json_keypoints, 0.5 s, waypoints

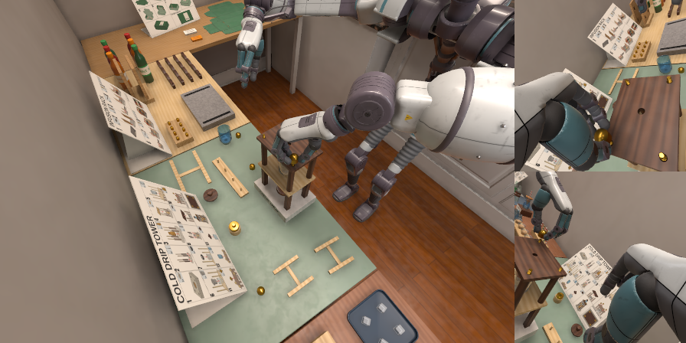R 692 -277 392, 28 20 -94, 76 55 34, 38, tips 21 18 153, 21 98 155, 9 55 93. L 758 32 347, 1 -2 -100, -65 76 -2, 16, tips 22 -40 153, 34 -77 154, 8 -75 154. Base. Camera 1063 317 861, -31 -49 -82, -81 58 -4
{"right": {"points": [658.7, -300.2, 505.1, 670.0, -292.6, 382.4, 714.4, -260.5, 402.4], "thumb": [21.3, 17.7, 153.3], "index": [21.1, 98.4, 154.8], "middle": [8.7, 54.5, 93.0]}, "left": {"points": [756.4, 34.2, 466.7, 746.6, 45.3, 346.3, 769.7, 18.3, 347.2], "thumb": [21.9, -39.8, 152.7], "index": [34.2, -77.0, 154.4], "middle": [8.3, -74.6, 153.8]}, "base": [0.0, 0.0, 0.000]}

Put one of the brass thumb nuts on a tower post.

{"right": {"points": [658.9, -300.6, 504.7, 670.2, -292.9, 382.0, 714.7, -260.8, 402.0], "thumb": [22.0, 17.5, 153.2], "middle": [8.7, 54.5, 93.1]}, "left": {"points": [757.8, 34.6, 455.1, 751.8, 39.7, 334.9, 765.5, 23.7, 335.4], "thumb": [23.7, -53.8, 148.8], "index": [32.2, -67.1, 151.4], "middle": [8.1, -69.1, 151.7]}, "base": [-0.1, -0.1, 0.000]}
